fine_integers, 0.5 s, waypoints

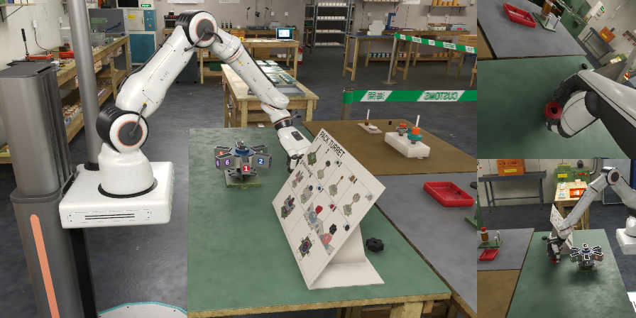R 638 178 891, 0 0 -100, 51 -86 0, 43, tips 21 33 176, 34 97 178, 9 98 178, -14 58 82, -30 58 75. Base. Camera 269 -1055 1489, 11 92 -38, 99 -11 1
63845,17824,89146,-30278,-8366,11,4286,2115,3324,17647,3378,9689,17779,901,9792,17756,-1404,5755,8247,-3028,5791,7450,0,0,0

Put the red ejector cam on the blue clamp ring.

61864,18534,97267,-26739,-16498,52,2812,2355,5935,17003,3203,8510,17497,874,8697,17387,-1441,5940,8034,-3063,5959,7213,-1,0,1
